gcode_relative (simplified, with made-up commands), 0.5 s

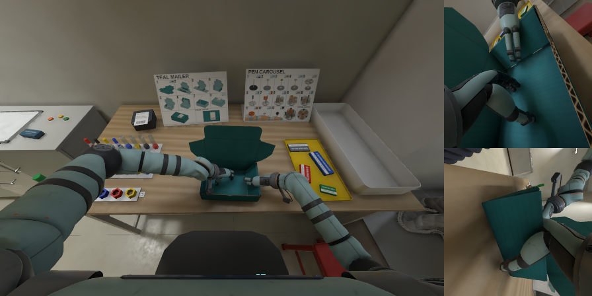R 401 -141 23, 52 18 -83, -6 98 17, 54, tips 12 1 105, 18 69 106, 3 67 105. L 402 -10 14, 2 0 -100, -45 89 -1, 61, tips 12 -2 104, 18 -76 105, 3 -75 105. Base. Head 0 49. Camera 85 2 665, 62 0 -78, 0 -100 0

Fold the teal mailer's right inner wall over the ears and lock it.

T1 G91 G1 X-0.2 Y-6.8 Z6.4 A-5.1 B0.3 C-3.5 S47.1
T1 M100 (thumb) -0.3 -2.5 0.0
T1 M100 (index) 0.0 -9.2 0.1
T1 M100 (middle) 0.1 -7.8 0.1
T2 G91 G1 X0.3 Y0.0 Z-0.2 A0.0 B0.0 C0.0 S58.4
